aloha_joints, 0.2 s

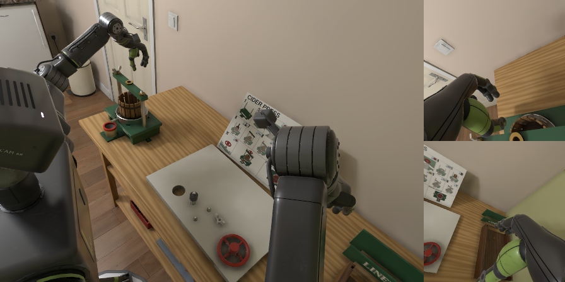R joints 126 46 -83 92 -90 97 -134, 487 -219 463, 0 0 -100, 100 0 0, 96, tips 15 -12 123, 21 106 124, 4 106 125, -13 107 122, -28 104 102. L joints 112 91 -81 73 72 -83 11, 385 691 316, 0 1 -100, -84 -54 -1, 39, tips 15 -20 125, 24 -74 125, 6 -74 125, -10 -40 66, -22 -39 59. Torso joints 403. Base. Camera 172 -366 856, 39 63 -67, 90 -42 12
[1.954, 1.581, -1.410, 1.280, 1.250, -1.450, 0.195, 0.41, 0.015, -0.020, 0.125, 0.024, -0.074, 0.125, 0.006, -0.074, 0.125, -0.010, -0.040, 0.066, -0.022, -0.039, 0.059, 2.198, 0.796, -1.441, 1.603, -1.579, 1.687, -2.336, 1.00, 0.015, -0.012, 0.123, 0.021, 0.106, 0.124, 0.004, 0.106, 0.125, -0.013, 0.107, 0.122, -0.028, 0.104, 0.102, 0.403, 0.000, 0.000, 0.000]

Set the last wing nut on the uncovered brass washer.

[1.919, 1.563, -1.400, 1.452, 1.250, -1.484, 0.373, 0.41, 0.015, -0.020, 0.124, 0.024, -0.073, 0.125, 0.006, -0.074, 0.125, -0.010, -0.040, 0.066, -0.021, -0.039, 0.060, 2.198, 0.796, -1.441, 1.603, -1.579, 1.687, -2.335, 1.00, 0.015, -0.012, 0.123, 0.021, 0.106, 0.124, 0.004, 0.106, 0.125, -0.013, 0.107, 0.122, -0.028, 0.104, 0.102, 0.403, 0.000, 0.000, 0.000]
